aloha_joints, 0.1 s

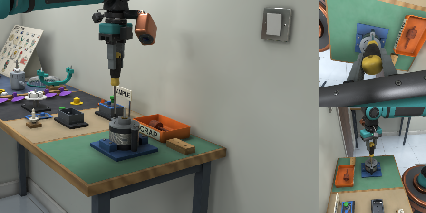R joints 4 2 82 0 95 81, 682 -55 252, 0 0 -100, 100 8 0, 31. Camera -278 -803 442, 83 51 -25, 53 -85 4
[0.076, 0.042, 1.429, -0.008, 1.658, 1.415, 0.28]

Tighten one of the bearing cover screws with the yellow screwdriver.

[0.076, 0.041, 1.432, -0.008, 1.658, 2.034, 0.20]
